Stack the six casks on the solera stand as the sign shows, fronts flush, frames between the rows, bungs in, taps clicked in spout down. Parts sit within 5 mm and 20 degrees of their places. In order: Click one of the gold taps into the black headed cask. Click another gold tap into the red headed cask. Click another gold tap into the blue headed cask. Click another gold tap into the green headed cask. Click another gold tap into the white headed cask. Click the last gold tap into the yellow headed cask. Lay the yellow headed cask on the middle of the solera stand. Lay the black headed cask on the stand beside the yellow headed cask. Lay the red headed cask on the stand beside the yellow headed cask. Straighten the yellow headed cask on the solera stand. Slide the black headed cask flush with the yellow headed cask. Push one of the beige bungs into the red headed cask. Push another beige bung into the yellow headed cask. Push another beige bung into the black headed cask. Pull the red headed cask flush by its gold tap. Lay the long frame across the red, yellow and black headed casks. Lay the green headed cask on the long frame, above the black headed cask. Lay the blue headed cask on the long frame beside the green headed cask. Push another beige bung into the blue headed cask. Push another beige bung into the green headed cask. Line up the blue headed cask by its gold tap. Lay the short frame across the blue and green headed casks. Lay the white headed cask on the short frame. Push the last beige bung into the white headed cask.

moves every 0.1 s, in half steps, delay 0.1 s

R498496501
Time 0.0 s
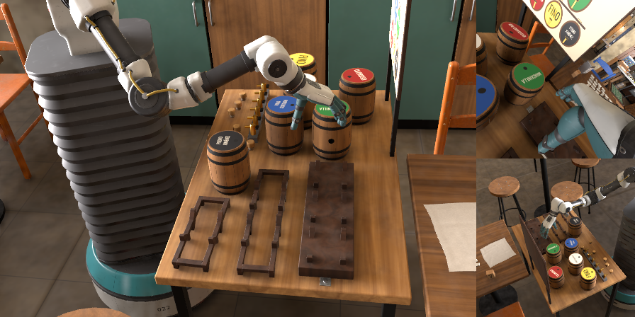C537 R535683527500600500598500519096t515488623i521606624m504606625r487607622l472604602e434655527

R493496503500496500500
R487496505500490500500
R477496507498482501500
R473496509498476501500
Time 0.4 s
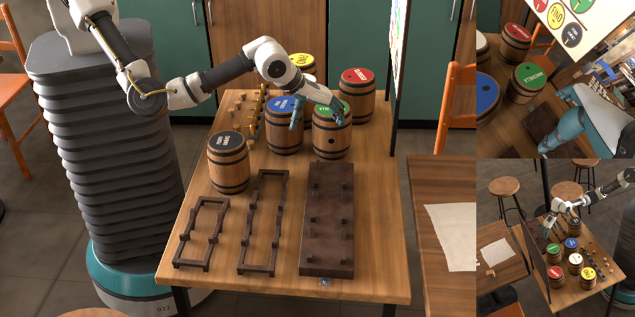C537 R533683528500600500597500525096t515488623i521606624m504606625r487607622l472604602e432655525

R472498512498474501500
R479498511500478500500
R484498509501486502500
hold
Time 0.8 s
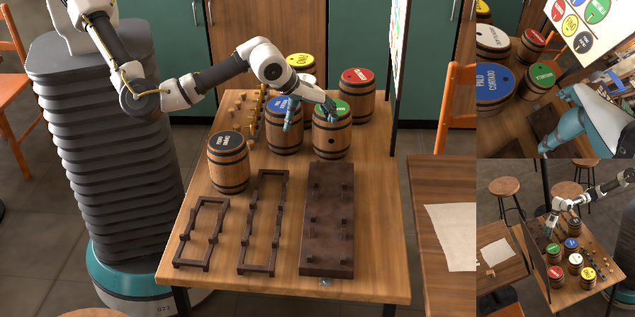C537 R529684529499600499593501538096t515488623i521606624m504606625r487607622l472604602e430654521

hold
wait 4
R496494502
hold
hold
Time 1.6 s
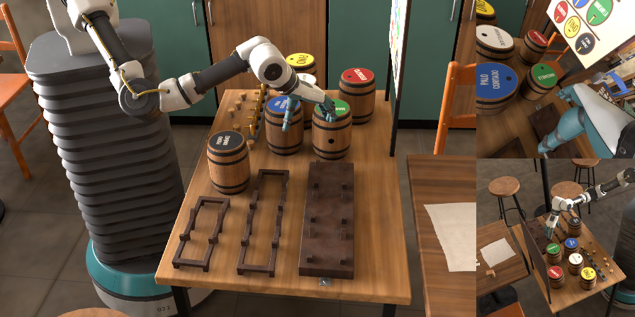C537 R528684529499600499592501539096t515488623i521606624m504606625r487607622l472604602e430653521

R499496503
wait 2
Rr500498500
Ri501500500m501500500r500475500l501490505
Ri502500500m502500500r501445484l504460505
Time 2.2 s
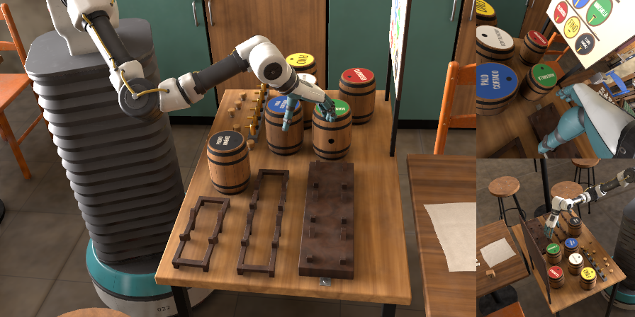C537 R528683529499600499592502539096t515488623i521606624m504606625r487605622l472604602e430653520

Rr502440459l507438484
Ri502500500r502461446l506447457
Rr502486464l503474456
Rl500497472
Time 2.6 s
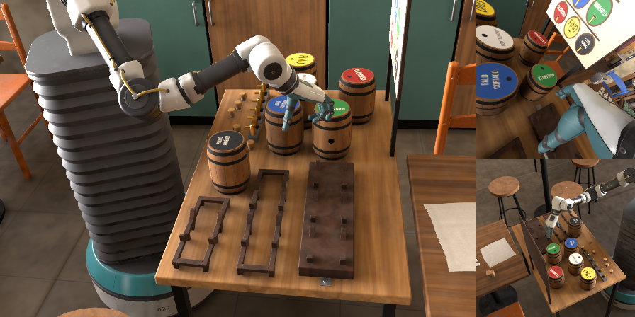C537 R528683529499600499592501539096t515488623i523605624m506606625r489540576l479538578e430653520

Rr500500498l500500492
R498494501r500501496l501501496
R498484501e499486498
R499466503r500500498e498470501
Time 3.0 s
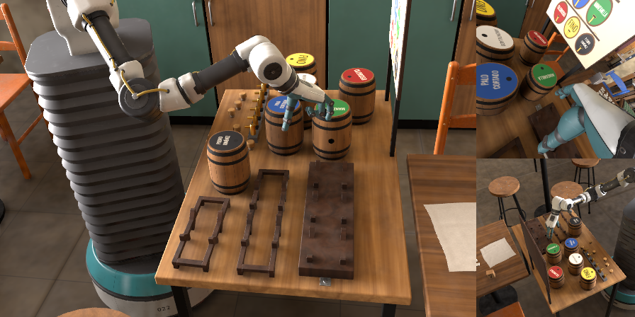C537 R528683529499600499592501539096t515488623i524605624m506606625r490540569l479538562e430653520

R499450503r500500499l500500499e499454503
R497448503e500450504
R496458502e499456503
R496474502e499472503
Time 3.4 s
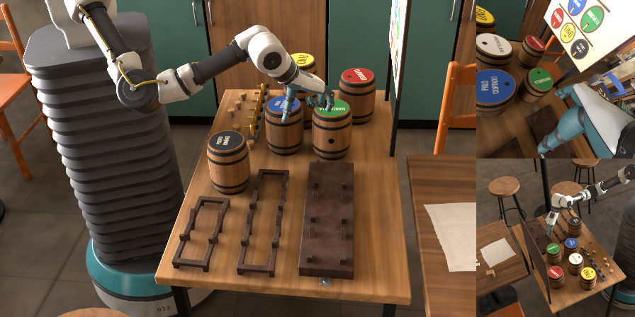C537 R528676529499600499592501539096t515488623i524605624m506606625r490540566l479539560e430646521

hold
hold
hold
hold
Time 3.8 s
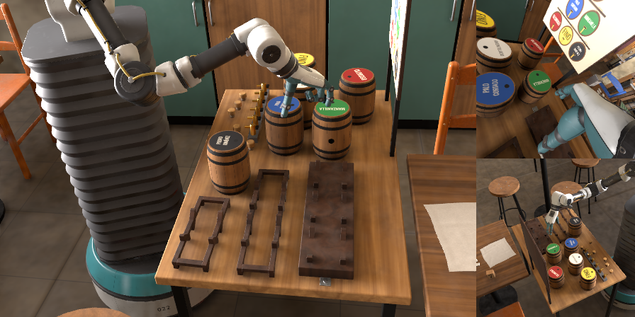C537 R528673529499600499592502539096t515488623i524605624m506606625r490540566l479539559e430643521

R499494503
B500501500
B500507499
B501518496
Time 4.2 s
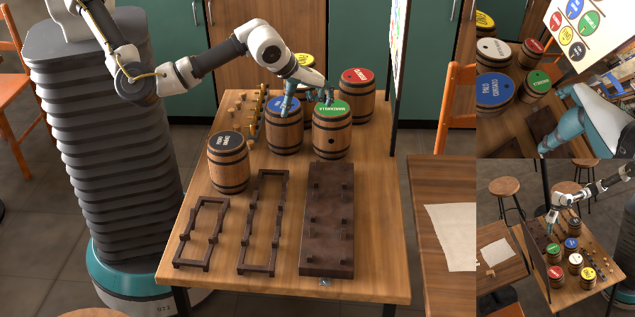C537 R528673529499600499592501539096t515488623i524605624m506606625r490540566l479539559e430643521

B501532494
R496492512497500499500 B501543492
R496492512 B502553490
B503561489
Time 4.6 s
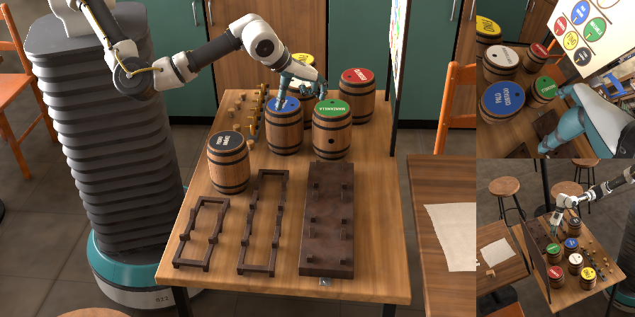C537 R524673540499600499593501537096t515488623i524605624m506606625r490540566l479539559e426643532

B503565488
B503568488
B503567487
B502563488
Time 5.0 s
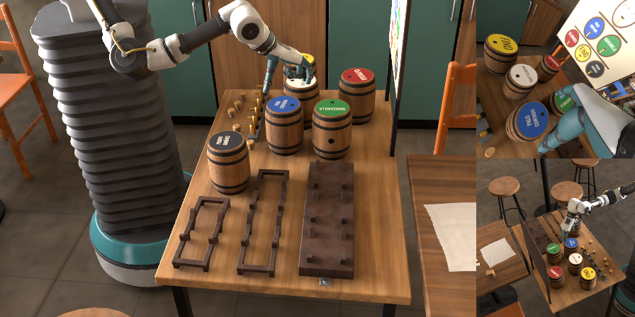C537 R518673563499600499594501534096t515488623i524605624m506606625r490540566l479539559e420643557

B502558489
B502550491
B501540492
B501529494
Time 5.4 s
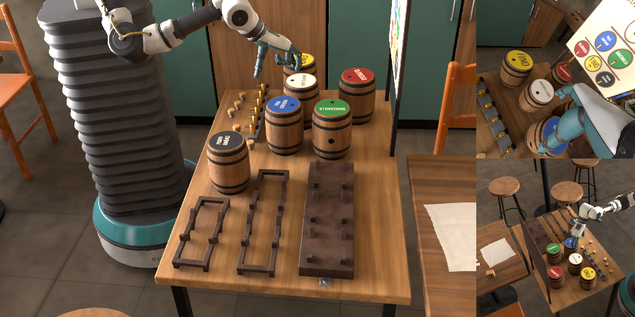C537 R512673582499600499595501531096t515488623i524605624m506606625r490540566l479539559e414643580

B500516497
hold
hold
hold
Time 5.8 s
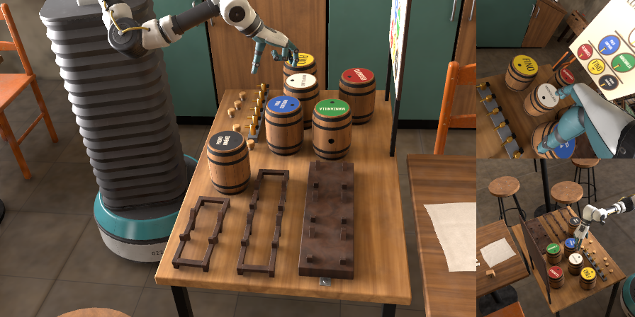C537 R511673587499600499595501530096t515488623i524605624m506606625r490540566l479539559e412643588

hold
hold
hold
hold
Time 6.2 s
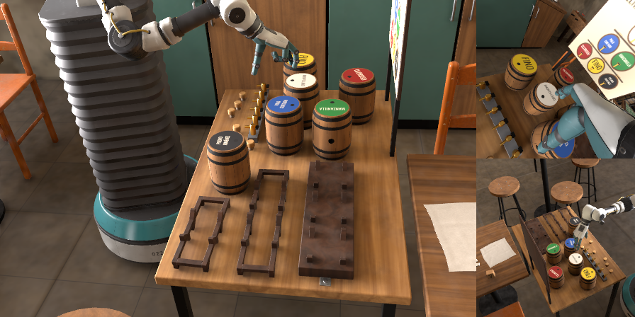C537 R511673586499600499595501530096t515488623i524605624m506606625r490540566l479539559e412643588

hold
hold
hold
hold
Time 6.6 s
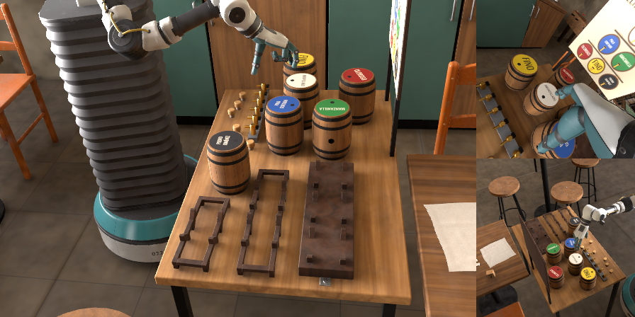C537 R511673586499600499595501530096t515488623i524605624m506606625r490540566l479539559e412643588

R494504511500490500500t500510501i500486501m500489500
R488512522500480500500t500512501i500485501m500488500
R483520531500470500500t500513501i500487500m500488500
R480524536498464501500t500512500i500489500m500488500
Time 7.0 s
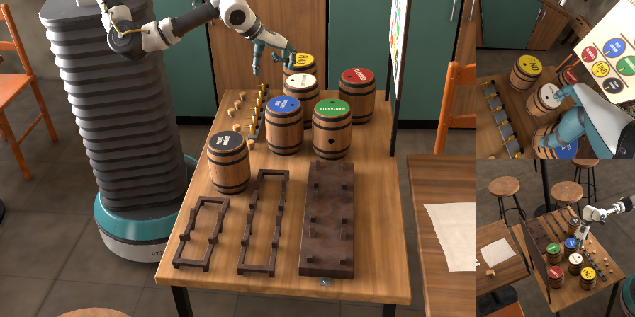C537 R510675589499600499591501541078t515499624i524591625m506595625r490540566l479539559e411643588

R479528537498462501500t500513500i500488500m500488500
R478530540500460500500t500512500i500488500m500488500
R479530539500460500500t500512500i500488500m500488500
R479530537500460500500t500511500i500488500m501488500
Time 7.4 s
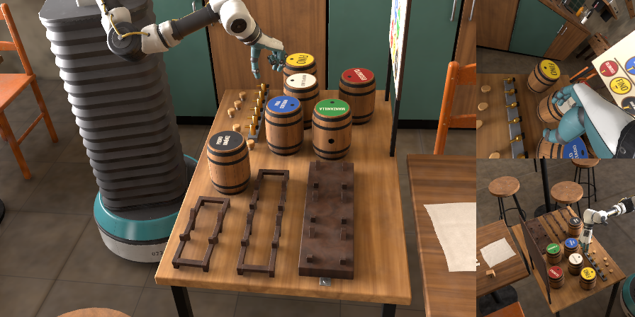C537 R506682596499600498578502563050t515514624i524576625m506580625r490540566l479539559e411645590

R480530536501460502500t500510500i500495500m501488500
R480530536501460502500t500509500i500495500m500495500
R484530535500460500500t500503500m500495500
R484532535502460499500t500503500m500498500
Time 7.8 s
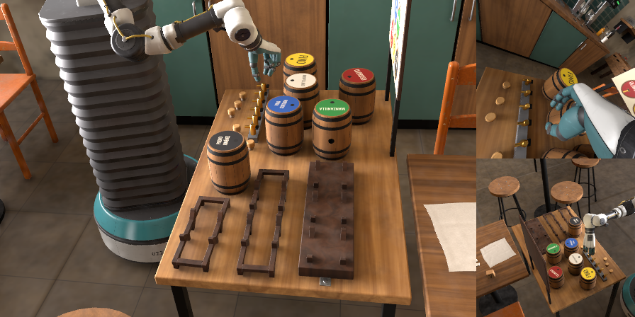C537 R502688603499600498558502581030t515524625i524569626m506570625r490540566l479539559e413648594

R484534535502460499500t501510498i499494499m500493498r500500499l500500499
R484536535503460501500t500502500i500500499m500499500r500499500l500500501
R487538531500460500500i500501500r500499500l500500501
R486538530500460500500r500500501l500500501
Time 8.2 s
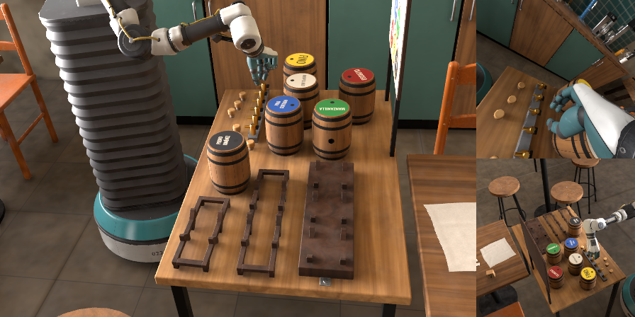C537 R500696609500600499534501594024t515528624i524567625m506567625r490540566l479539560e416651600

R489532526502466499500t500498500r500501500
R490528522503472501500
R495532513500484500500
R495538509500492500500
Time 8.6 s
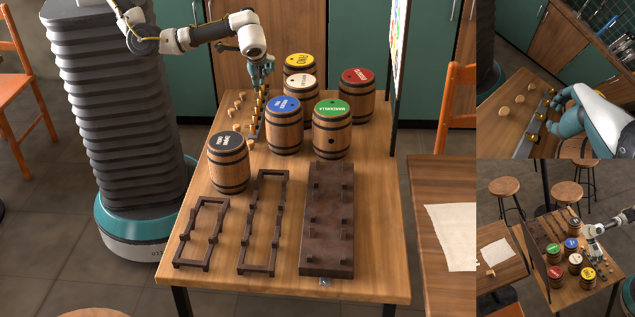C537 R498702613500600500517500599026t515526624i524568625m507567625r490540566l478539560e420651604

R497528503
hold
hold
hold
R501512502500504500500
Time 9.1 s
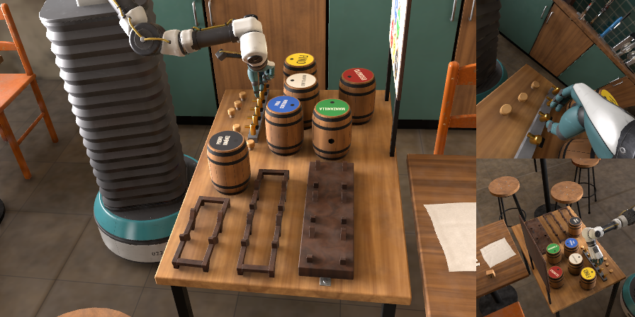C537 R498707613500600500515500599027t515526624i524568625m507567625r490540566l478539560e421652607

R501528502500508500500
R502548504
R499556503
R499544503
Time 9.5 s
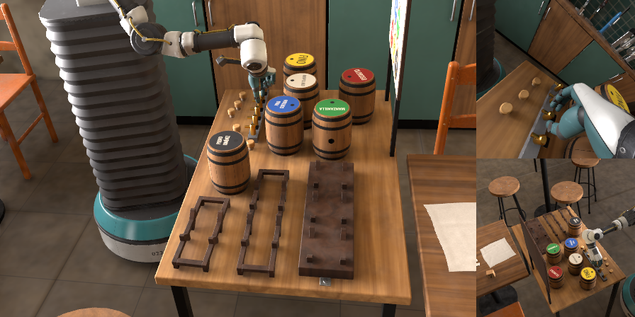C537 R498713613500600500518500598027t515526624i524568625m507567625r490541566l478539560e422653609

R498526501
hold
R497500503
Rm500501500
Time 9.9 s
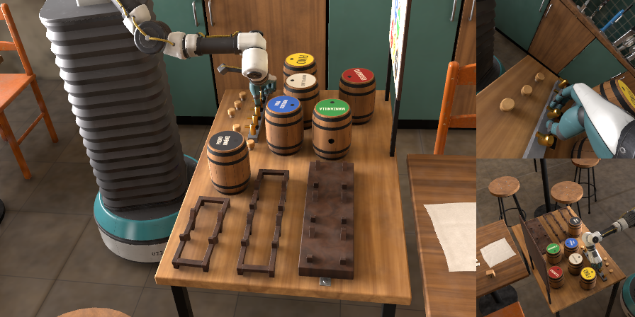C537 R499719613500600500518500598027t515526624i524568625m506567625r490541566l478539560e424652611

Rt500505500i500495500m500495500
hold
Ri500495500m500495500
Rt500504500i500494500m500494500
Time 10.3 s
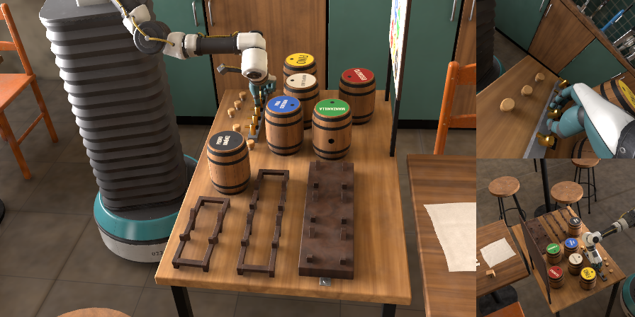C537 R498719613500600500518500598018t515530624i524564625m506563625r490541566l478539560e423653611

Ri500495500m500495500
R498496501t500503500i500494500m500494500
Rt500499500i500494500m500499500
Rt500501500i500498500m500498499
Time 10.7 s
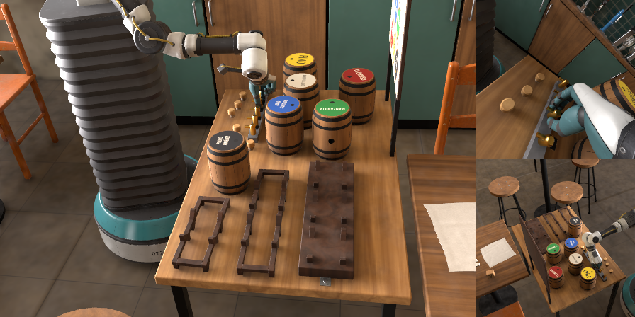C537 R498719613500600500518500598012t515532625i524558626m507559626r490541566l478539560e423653611

Rt500508497i499497498m499495497r500500499l501500499
Rt501515495i498495497m499493496r500500497l501500497
Rt501513496m500494497
Rr500500497l501500497
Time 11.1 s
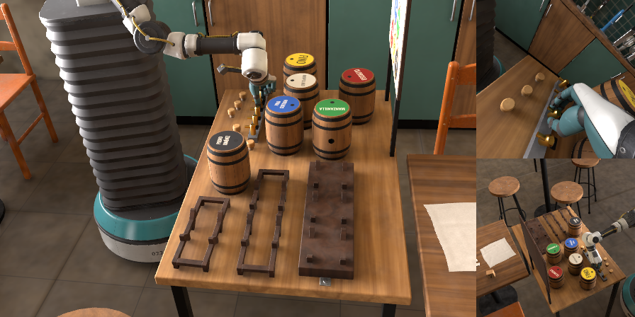C537 R498719613500600500518500598009t516534624i524558625m506558625r490540564l479539558e424652611

Rm500494498r500500497l501500497
Rt500511497r500500497
Rr500500497l500500498
R498492501r500500497l500500498
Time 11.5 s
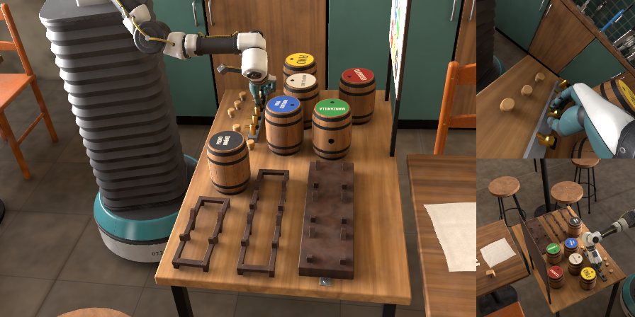C537 R498719613500600500518500598009t515534624i524558625m506558626r490540561l480539555e424652611

R498470501
R498446501498502501500r500501497l500501498
R498434496498508501500
R496442491497516503500
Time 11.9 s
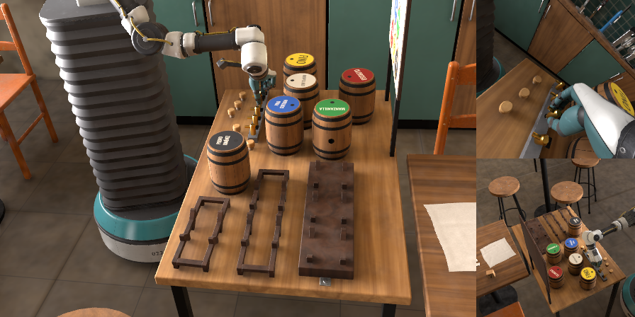C537 R499713613500600500519500598009t515534624i523557625m506558626r491541558l479540553e422653610

R497454482496528506500i499494498m500493497r499501499l500501499
R499462477496536506500t501513496i499493498m500492497
R500460470496540506500t501515495m499492496r499501499l500501499
R500458468496542506500t501516495i498492497m499491496r500502499l500501499
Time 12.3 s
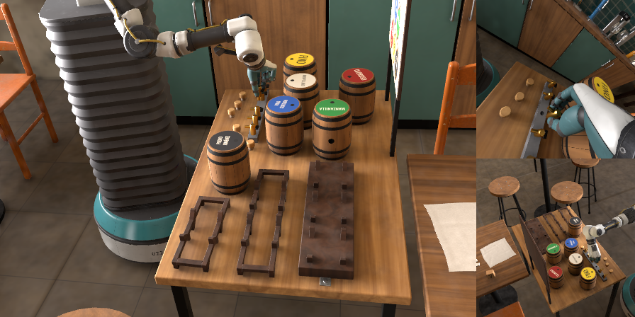C537 R498704608496600497540504591009t515534624i524557625m507558626r490542556l478541551e416652603

R499458466494542507500
R496464465494542507500
R498468464494542507500
R497470462494542507500
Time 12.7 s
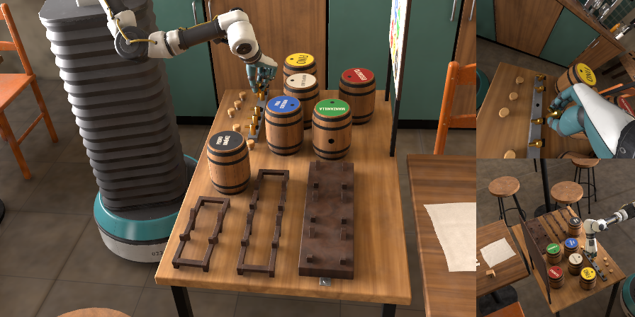C537 R498698602491599496561509579009t515534624i523557625m506558625r490543556l478542551e413651598

R497472462495542504500
R494474459495542504500
R494474459495544504500t500511496i499495498m500494497
R496474458493542503500t500511497
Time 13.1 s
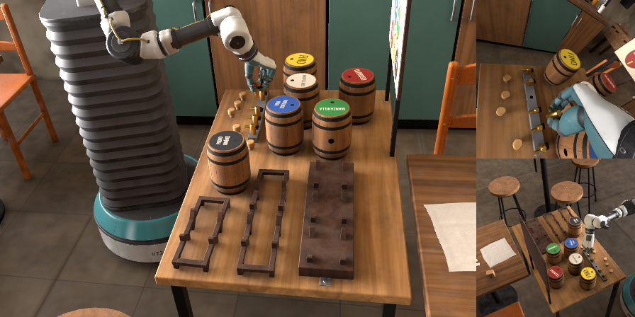C537 R497692593485599496582514555009t515534624i523557625m506558625r490543556l478542551e407648591

R496476458493542503500
R494478459494542502500t500511497
R493476457495544504500
R493476457494542502500
